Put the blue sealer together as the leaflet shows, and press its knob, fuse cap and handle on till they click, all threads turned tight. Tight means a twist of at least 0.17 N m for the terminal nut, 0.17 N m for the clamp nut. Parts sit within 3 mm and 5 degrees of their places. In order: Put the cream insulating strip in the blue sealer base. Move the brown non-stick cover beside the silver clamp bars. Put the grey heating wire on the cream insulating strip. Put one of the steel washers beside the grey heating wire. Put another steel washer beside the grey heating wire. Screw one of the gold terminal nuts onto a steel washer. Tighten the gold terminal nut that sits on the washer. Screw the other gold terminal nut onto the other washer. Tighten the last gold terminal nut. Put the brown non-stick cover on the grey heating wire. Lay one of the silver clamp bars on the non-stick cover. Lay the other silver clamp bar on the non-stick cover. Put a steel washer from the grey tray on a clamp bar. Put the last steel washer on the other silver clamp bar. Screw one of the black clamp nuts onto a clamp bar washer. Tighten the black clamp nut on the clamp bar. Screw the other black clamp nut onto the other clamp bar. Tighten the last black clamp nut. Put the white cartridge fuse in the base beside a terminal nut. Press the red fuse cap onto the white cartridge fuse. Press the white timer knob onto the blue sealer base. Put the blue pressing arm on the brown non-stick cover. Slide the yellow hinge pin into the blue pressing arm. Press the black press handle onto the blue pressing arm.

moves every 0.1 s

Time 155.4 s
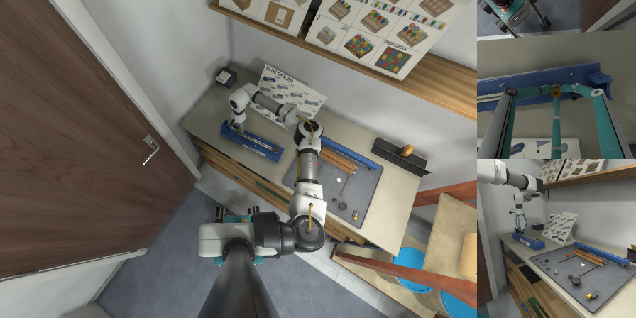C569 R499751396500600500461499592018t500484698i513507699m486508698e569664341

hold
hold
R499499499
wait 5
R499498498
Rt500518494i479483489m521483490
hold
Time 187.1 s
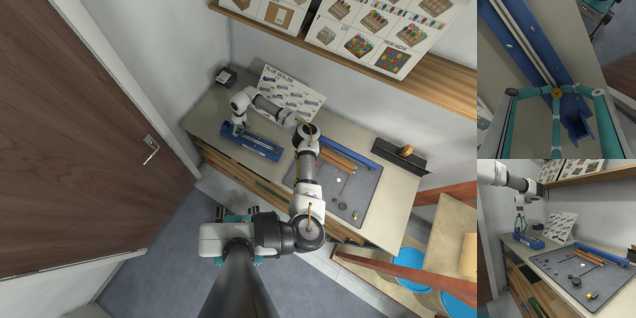C569 R500755396499600499401499511018t500486698i513508698m486507699e569670340

R499498499500550500500t500512496i484494494m517490493
R499498499500532500500t500503499i496498499m504498499
R499498499500516500500t500499500i501500500m499500500
Rt500499500i501501500m499500500
Rt500498500i501501500m498500500
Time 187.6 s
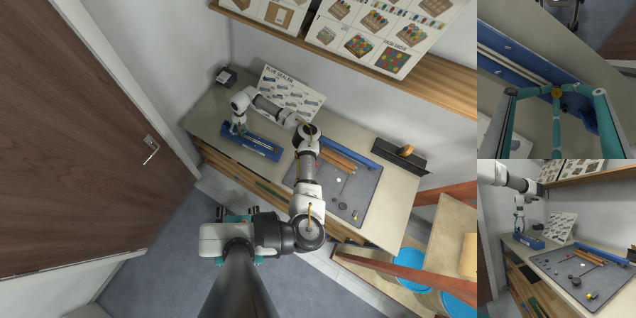C569 R500755396499600500411499546022t500483699i516509699m484509700e569670340

Rt500498500i501502500m498501500
Rt500497500i502502500m497501500
Rt500498500
Rt500498500i502501500m498501500
Rt500498501m499501500
Rm500501500
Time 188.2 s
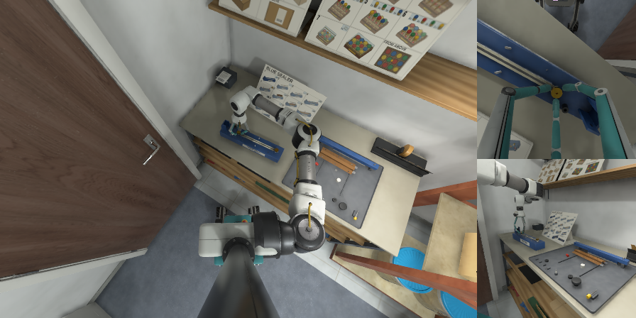C569 R500755396499600499411499546030t500479699i518511699m480510700e569670340

Rm500501500
Rt500499500i501500500
hold
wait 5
R499499499500484500500
R499499499500466500500
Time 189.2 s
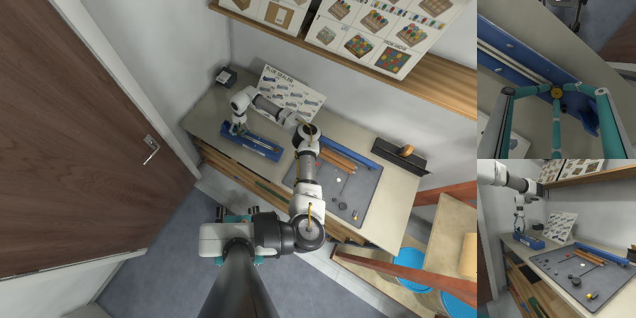C569 R500755396499600499407499538032t500478699i519511699m481511700e569670340

R499499499500448500500
R499499499500437500500
R499499499500431500500
R499499499500429500500
R499499499501429500500
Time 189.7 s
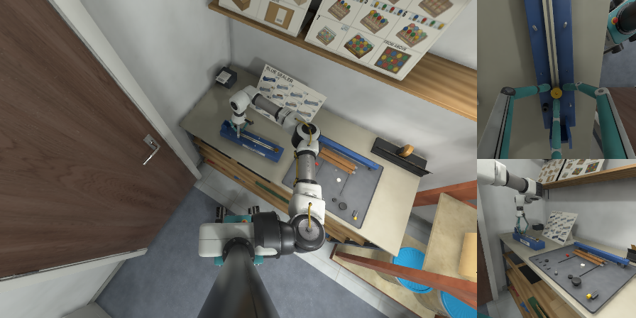C569 R500755396500600498416499446032t500478699i519511699m481511700e568669341

R499498498501429500500
R499498498501429500500
R499498499500429500500
R499499499500428499500
R498499499500428499500
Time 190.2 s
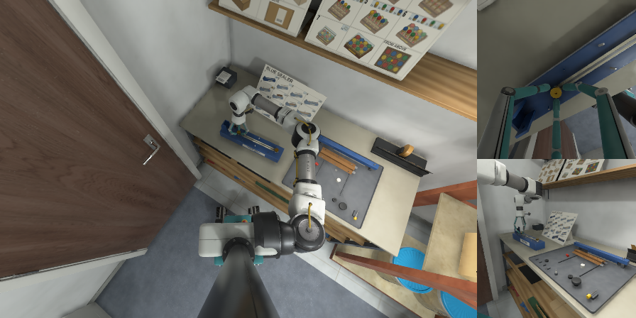C569 R500755396501600499506499400032t500478699i519511699m481511700e568668341

R499499499500428500500
R499499499500429500500
R499499499500429500500
R499498498500429500500
R499498498500428500500
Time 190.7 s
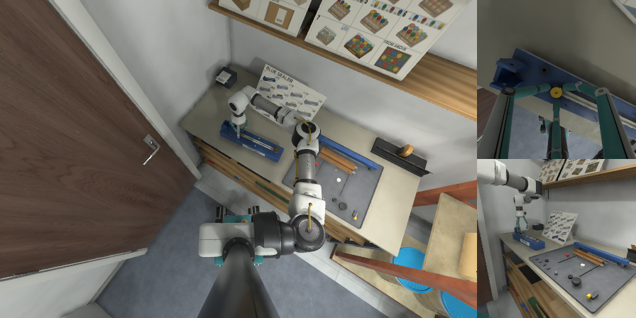C569 R500755396501600500590499457032t500478699i519511699m481511700e568667341

R499499499500428500500
R499499499500428500500
R499499499500429500500
R500499499500429500500
R500499499500429500500
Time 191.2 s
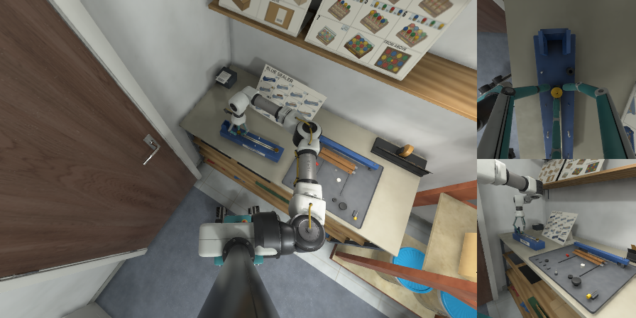C569 R500755396500600501581499558032t500478699i519511699m481511700e569667341

R500499499500429500500
R499499499500430500500
R499499499500435500500
R499499499500445500500t500503500i498499500m503499500
R500499499500463500500t500505500i496498500m505498500
